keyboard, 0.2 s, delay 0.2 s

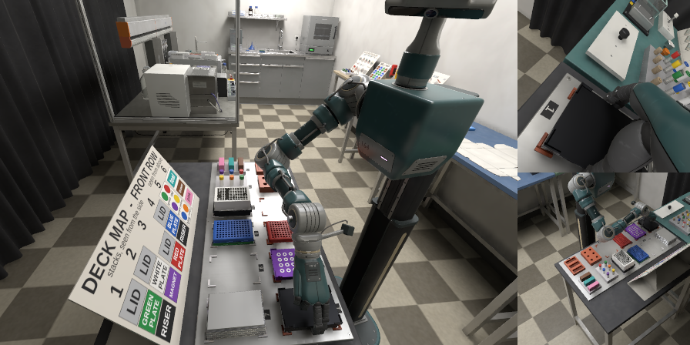R 160 591 318, 1 100 1, 10 1 -99, 89, tips 15 -6 124, 24 100 125, 6 97 125, -10 42 56, -22 42 51. Base. Camera 613, 3 55 84, 100 -5 0

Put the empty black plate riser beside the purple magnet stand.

> z7 thumb 1 -4 -1 index 0 6 -1 middle 0 8 0 ring 0 -1 2
